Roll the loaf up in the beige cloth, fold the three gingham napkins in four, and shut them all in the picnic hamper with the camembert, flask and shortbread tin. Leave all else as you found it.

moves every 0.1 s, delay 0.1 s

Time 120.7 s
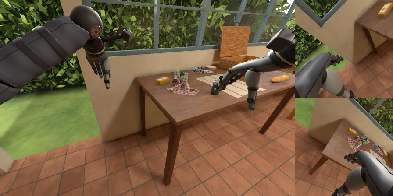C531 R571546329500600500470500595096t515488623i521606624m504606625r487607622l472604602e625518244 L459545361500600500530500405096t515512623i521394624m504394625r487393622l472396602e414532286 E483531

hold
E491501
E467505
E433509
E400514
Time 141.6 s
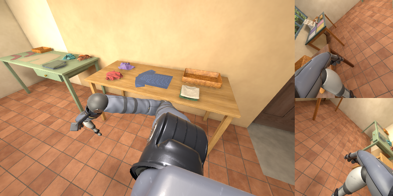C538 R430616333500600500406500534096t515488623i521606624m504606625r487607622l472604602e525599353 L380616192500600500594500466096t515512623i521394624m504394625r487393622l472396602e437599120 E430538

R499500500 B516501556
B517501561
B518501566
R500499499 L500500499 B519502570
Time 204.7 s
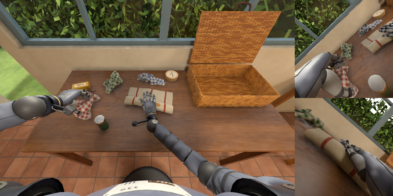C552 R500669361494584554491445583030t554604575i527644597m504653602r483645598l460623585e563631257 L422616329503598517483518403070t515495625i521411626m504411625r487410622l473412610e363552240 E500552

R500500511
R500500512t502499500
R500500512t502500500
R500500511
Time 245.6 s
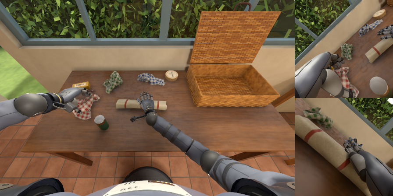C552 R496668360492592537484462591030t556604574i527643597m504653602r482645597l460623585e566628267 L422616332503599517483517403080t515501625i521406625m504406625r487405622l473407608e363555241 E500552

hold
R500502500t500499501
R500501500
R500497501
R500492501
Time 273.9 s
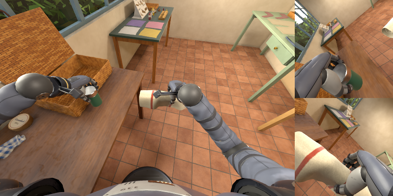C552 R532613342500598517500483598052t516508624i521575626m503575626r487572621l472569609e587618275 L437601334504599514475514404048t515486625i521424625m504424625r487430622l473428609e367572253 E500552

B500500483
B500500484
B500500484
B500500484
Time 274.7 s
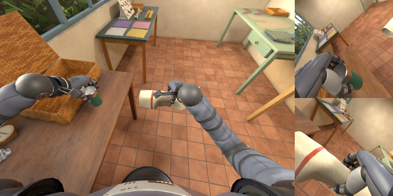C552 R532614342500598517500483598052t516508624i521575626m503575626r487572621l472569609e587618275 L437601334504599514475514404048t516486625i521424625m504424625r487430622l473428609e367572253 E500552

B500500490
B500500492
B500500494
B500500495
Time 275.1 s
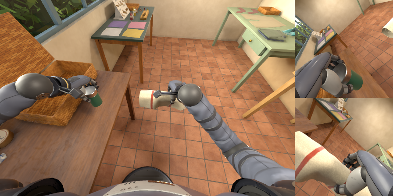C552 R532614342500598517500483598052t516508624i521575626m503575626r487572621l472569609e587618275 L437601334504599514475514404048t516486625i521424625m504424625r487430622l473428609e367572253 E500552

B500500496
hold
B500500495
B500500481
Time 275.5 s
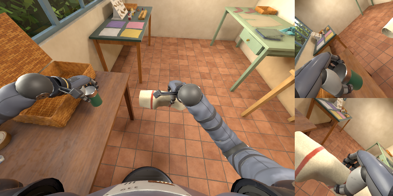C552 R532613342500598517500483598052t516508624i521575626m503575626r487572621l472569609e587618275 L437601334504599514475514404048t516486625i521424625m504424625r487430622l473428609e367572253 E500552

L501498500 B500500465
R502499500 B500500457
R503499500 B500500463
B500500479
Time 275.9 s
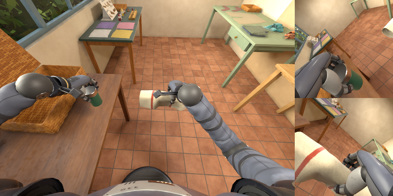C552 R532613342501598517500483598052t516508624i521575626m503575626r487572621l472569609e589618274 L437601334504599514475515404048t516486625i521424625m504424625r487430622l473428609e368572256 E500552

hold
R497499499 L497499498500500500500 B502500501
B504500501
B505500501
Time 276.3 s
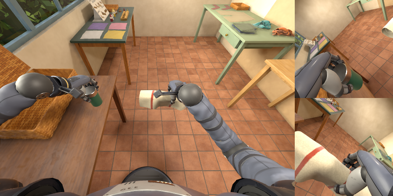C552 R532613342500598518500482598052t515508624i521575626m503575626r487572621l472569609e588618276 L437601334504599514475514404048t516486625i521424625m504424625r487430622l473428609e368572254 E500552

B506500500
B508500500
B509500500
R499499499 B510500500
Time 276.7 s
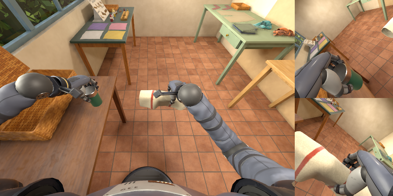C552 R532613342500598518500482598052t515508624i521575626m503575626r487572621l472569609e587618275 L437601334504599514475514404048t516486625i521424625m504424625r487430622l473428609e367572254 E500552

B510500500
B510500500
B510500500
B510500500
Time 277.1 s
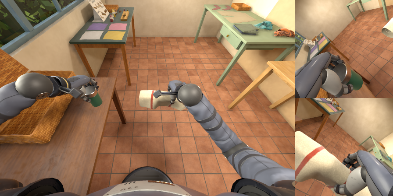C552 R532613342500598517500483598052t515508624i521575626m503575626r487572621l472569609e587618275 L437601334504599514475514404048t516486625i521424625m504424625r487430622l473428609e367572253 E500552

B509500500
B508500500
B508500500
B507500500
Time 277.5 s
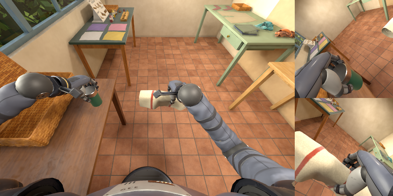C552 R532613342500598517500483598052t515508624i521575626m503575626r487572621l472569609e587618275 L437601334504599514475514404048t516486625i521424625m504424625r487430622l473428609e367572253 E500552

B505500500
hold
B501500500
hold
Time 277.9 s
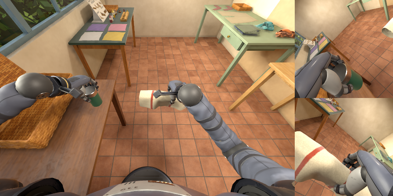C552 R532614342500598517500483598052t515508624i521575626m503575626r487572621l472569609e587618275 L437601334504599514475514404048t516486625i521424625m504424625r487430622l473428609e367572253 E500552

B502500500
B504500500
Lt500481497 B506500500
B507500500
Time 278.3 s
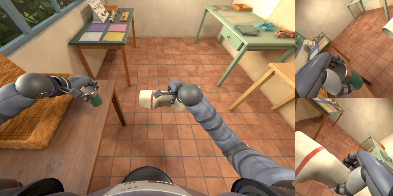C552 R532613342500598518500482598052t515508624i521575626m503575626r487572621l472569609e587618276 L437601334504599514475514404048t516486625i521424625m504424625r487430622l473428609e367572254 E500552

B508500500
B508500500
B509500500
B510500500
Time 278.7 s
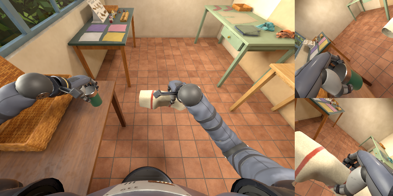C552 R532613342500598517500483598052t515508624i521575626m503575626r487572621l472569609e587618275 L437601334504599514475514404048t515486625i521424625m504424625r487430622l473428609e367572254 E500552

B511500500
B510500500
B510500500
B509500500
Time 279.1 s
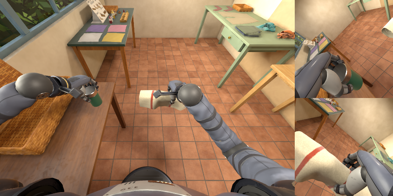C552 R532613342500598517500483598052t515508624i521575626m503575626r487572621l472569609e587618275 L437601334504599514475514404048t515486625i521424625m504424625r487430622l473428609e367572253 E500552

B508500500
B507500500
B506500500
B505500500
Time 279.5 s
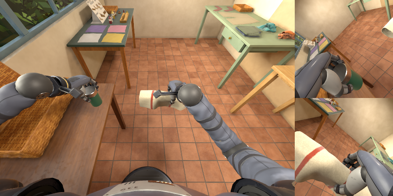C552 R532613342500598517500483598052t515508624i521575626m503575626r487572621l472569609e587618275 L437601334504599514475514404048t515486625i521424625m504424625r487430622l473428609e367572254 E500552

hold
B501500500
B501500500
B502500500
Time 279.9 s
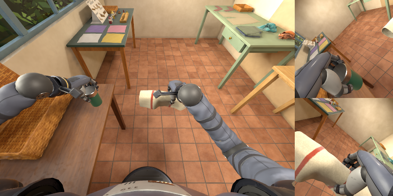C552 R532613342500598517500483598052t515508624i521575626m503575626r487572621l472569609e587618275 L437601334504599514475514404048t515486625i521424625m504424625r487430622l473428609e367572253 E500552

B504500500
B506500500
B507500500
B508500500
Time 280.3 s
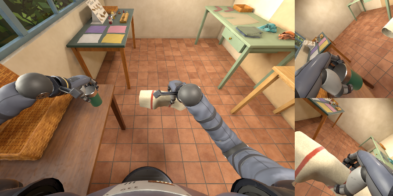C552 R532613342500598518500482598052t515508624i521575626m503575626r487572621l472569609e587618276 L437601334504599514475514404048t515486625i521424625m504424625r487430622l473428609e367572254 E500552

B509500500
B510500500
B510500500
B510500500
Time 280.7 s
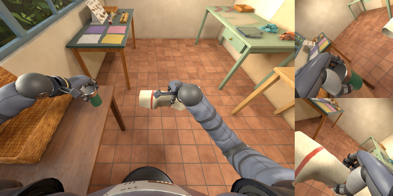C552 R532613342500598518500482598052t515508624i521575626m503575626r487572621l472569609e587618276 L437601334504599514475514404048t515486625i521424625m504424625r487430622l473428609e367572254 E500552

B510500500
B510500500
B509500500
B508500500
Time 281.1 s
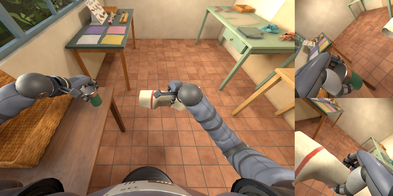C552 R532613342500598517500483598052t515508624i521575626m503575626r487572621l472569609e587618275 L437601334504599514475514404048t515486625i521424625m504424625r487430622l473428609e367572254 E500552

B507500500
B506500500
B504500500
B503500500
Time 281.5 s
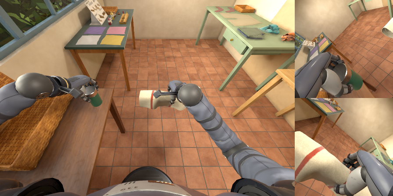C552 R532613342500598517500483598052t515508624i521575626m503575626r487572621l472569609e587618276 L437601334504599514475514404048t515486625i521424625m504424625r487430622l473428609e367572254 E500552

hold
hold
B502500500
B504500500
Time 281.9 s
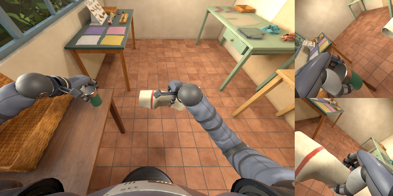C552 R532613342500598517500483598052t515508624i521575626m503575626r487572621l472569609e587618275 L437601334504599514475514404048t515486625i521424625m504424625r487430622l473428609e367572254 E500552

B506500500
B507500500
B508500500
B509500500
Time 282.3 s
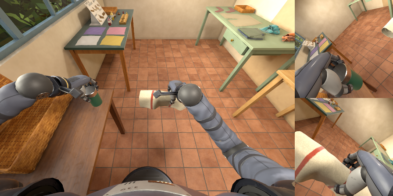C552 R532613342500598517500483598052t515508624i521575626m503575626r487572621l472569609e587618275 L437601334504599514475514404048t515486625i521424625m504424625r487430622l473428609e367572254 E500552

B510500500
B510500500
B510500500
B510500500
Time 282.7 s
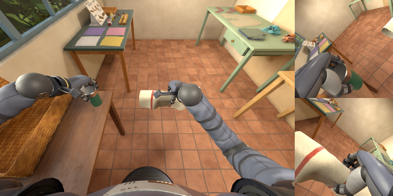C552 R532613342500598518500482598052t515508624i521575626m503575626r487572621l472569609e587618276 L437601334504599514475514404048t515486625i521424625m504424625r487430622l473428609e367572254 E500552

B510500500
B509500500
B508500500
B507500500
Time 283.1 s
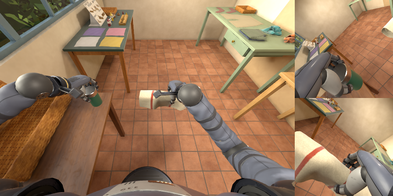C552 R532613342500598517500483598052t515508624i521575626m503575626r487572621l472569609e587618276 L437601334504599514475514404048t515486625i521424625m504424625r487430622l473428609e367572254 E500552

B506500500
B504500500
hold
B501500500
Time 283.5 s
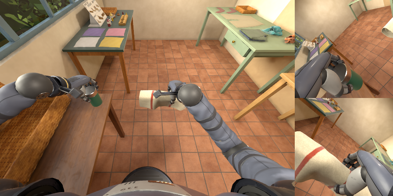C552 R532613342500598517500483598052t515508624i521575626m503575626r487572621l472569609e587618275 L437601334504599514475514404048t515486625i521424625m504424625r487430622l473428609e367572254 E500552

B502500500
B503500500
B504500500
B506500500
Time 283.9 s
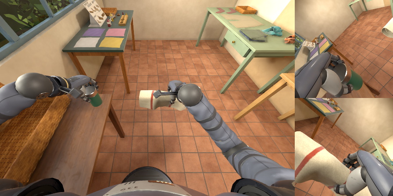C552 R532613342500598518500482598052t515508624i521575626m503575626r487572621l472569609e587618276 L437601334504599514475514404048t515486625i521424625m504424625r487430622l473428609e367572254 E500552

B507500500
B508500500
B509500500
B510500500
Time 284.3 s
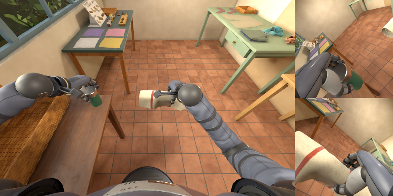C552 R532613342500598518500482598052t515508624i521575626m503575626r487572621l472569609e587618275 L437601334504599514475514404048t515486625i521424625m504424625r487430622l473428609e367572254 E500552

B510500500
B510500500
B510500500
B510500500
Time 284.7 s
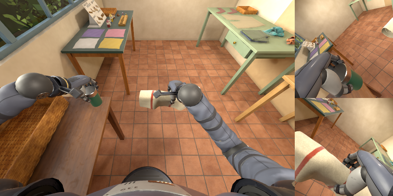C552 R532613342500598517500483598052t515508624i521575626m503575626r487572621l472569609e587618275 L437601334504599514475514404048t515486625i521424625m504424625r487430622l473428609e367572254 E500552

B509500500
B508500500
B507500500
B505500500
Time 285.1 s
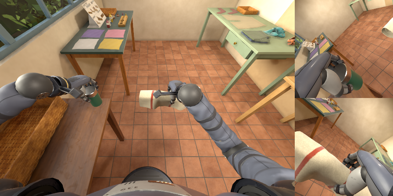C552 R532613342500598517500483598052t515508624i521575626m503575626r487572621l472569609e587618276 L437601334504599514475514404048t515486625i521424625m504424625r487430622l473428609e367572254 E500552

B504500500
hold
hold
B501500500
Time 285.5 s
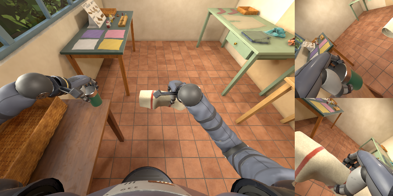C552 R532613342500598517500483598052t515508624i521575626m503575626r487572621l472569609e587618275 L437601334504599514475514404048t515486625i521424625m504424625r487430622l473428609e367572254 E500552

B503500500
B505500500
B506500500
B507500500
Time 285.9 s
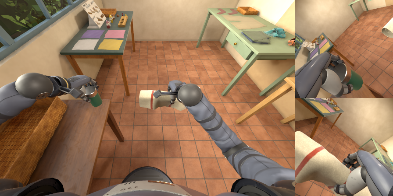C552 R532613342500598518500482598052t515508624i521575626m503575626r487572621l472569609e587618276 L437601334504599514475514404048t515486625i521424625m504424625r487430622l473428609e367572254 E500552

B508500500
B509500500
B510500500
B511500500
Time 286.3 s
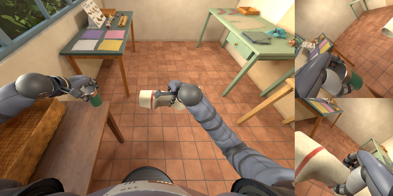C552 R532613342500598518500482598052t515508624i521575626m503575626r487572621l472569609e587618276 L437601334504599514475514404048t515486625i521424625m504424625r487430622l473428609e367572254 E500552

B511500500
B510500500
B509500500
B509500500
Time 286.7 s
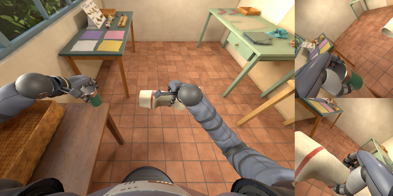C552 R532613342500598517500483598052t515508624i521575626m503575626r487572621l472569609e587618276 L437601334504599514475514404048t515486625i521424625m504424625r487430622l473428609e367572254 E500552

B508500500
B506500500
B505500500
B504500500
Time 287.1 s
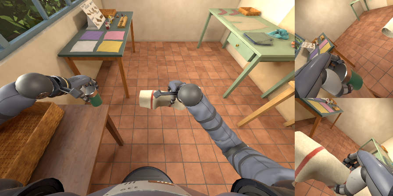C552 R532614342500598517500483598052t515508624i521575626m503575626r487572621l472569609e587618275 L437601334504599514475514404048t515486625i521424625m504424625r487430622l473428609e367572253 E500552

hold
hold
B501500500
B503500500
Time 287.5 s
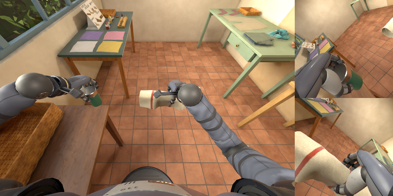C552 R532613342500598517500483598052t515508624i521575626m503575626r487572621l472569609e587618275 L437601334504599514475514404048t515486625i521424625m504424625r487430622l473428609e367572254 E500552

B505500500
B507500500
B508500500
B508500500
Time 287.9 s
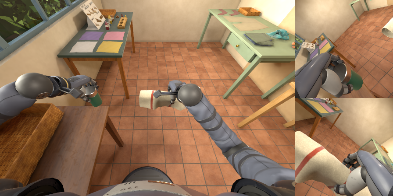C552 R532613342500598518500482598052t515508624i521575626m503575626r487572621l472569609e587618276 L437601334504599514475514404048t515486625i521424625m504424625r487430622l473428609e367572254 E500552

B509500500
B510500500
B510500500
B510500500
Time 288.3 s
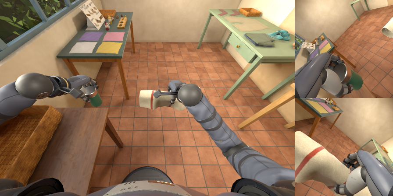C552 R532613342500598518500482598052t515508624i521575626m503575626r487572621l472569609e587618276 L437601334504599514475514404048t515486625i521424625m504424625r487430622l473428609e367572254 E500552

B510500500
B510500500
B509500500
B508500500
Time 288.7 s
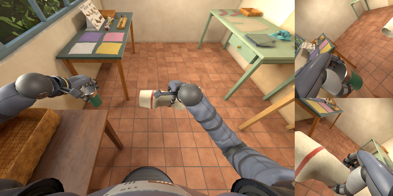C552 R532613342500598517500483598052t515508624i521575626m503575626r487572621l472569609e587618275 L437601334504599514475514404048t515486625i521424625m504424625r487430622l473428609e367572254 E500552

B506500500
B505500500
hold
B501500500
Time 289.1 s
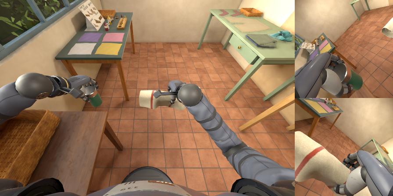C552 R532613342500598517500483598052t515508624i521575626m503575626r487572621l472569609e587618275 L437601334504599514475514404048t515486625i521424625m504424625r487430622l473428609e367572253 E500552

B502500500
B504500500
B506500500
B507500500
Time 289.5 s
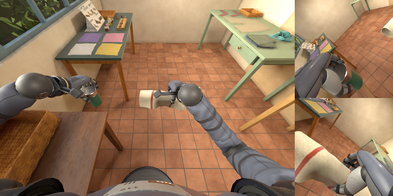C552 R532613342500598518500482598052t515508624i521575626m503575626r487572621l472569609e587618276 L437601334504599514475514404048t515486625i521424625m504424625r487430622l473428609e367572254 E500552

B507500500
hold
hold
B500500502
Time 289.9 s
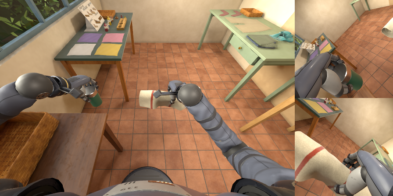C552 R532614342500598517500483598052t515508624i521575626m503575626r487572621l472569609e587618275 L437601334504599513475514404048t515486625i521424625m504424625r487430622l473428609e367572253 E500552

B501500505
B501500509
B501500511
B501500512
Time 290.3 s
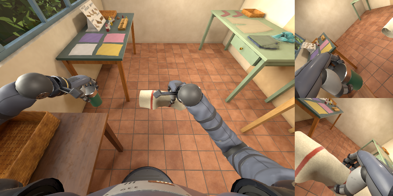C552 R532613342500598518500482598052t515508624i521575626m503575626r487572621l472569609e587618276 L437601334504599514475514404048t515486625i521424625m504424625r487430622l473428609e367572254 E500552

B501500514
B501500516
B502500517
B502500517
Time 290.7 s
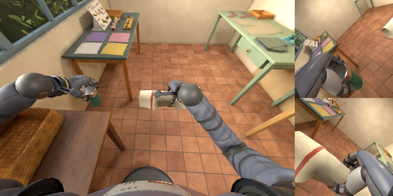C552 R532613342500598518500482598052t515508624i521575626m503575626r487572621l472569609e587618276 L437601334504599514475514404048t515486625i521424625m504424625r487430622l473428609e367572254 E500552

B502500517
B501500516
B501500516
B501500515
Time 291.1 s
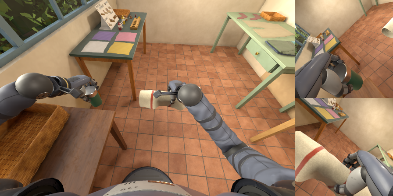C552 R532613342500598517500483598052t515508624i521575626m503575626r487572621l472569609e587618275 L437601334504599514475514404048t515486625i521424625m504424625r487430622l473428609e367572253 E500552

B502500514
B502500512
B501500510
B500500508
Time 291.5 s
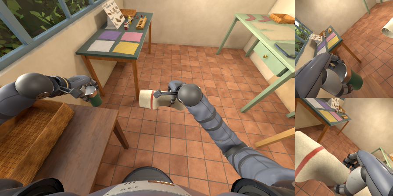C552 R532613342500598517500483598052t515508624i521575626m503575626r487572621l472569609e587618275 L437601334504599514475514404048t515486625i521424625m504424625r487430622l473428609e367572254 E500552

B500500505
B500500503
hold
B501500502
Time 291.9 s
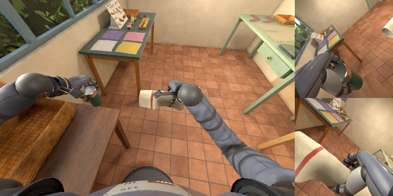C552 R532613342500598518500482598052t515508624i521575626m503575626r487572621l472569609e587618276 L437601334504599514475514404048t515486625i521424625m504424625r487430622l473428609e367572254 E500552

B501500505
B501500508
B501500510
B501500512
